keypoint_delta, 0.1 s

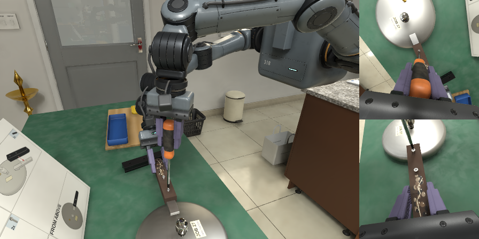R -61 444 539, 21 71 -67, -95 0 -30, 33. L -25 285 447, -5 100 -2, -96 -4 27, 30. Base. Camera 499, 0 45 89, 100 0 0

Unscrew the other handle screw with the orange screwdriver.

R500500500469500490531500510 L499500500534501501468498500 B500500500
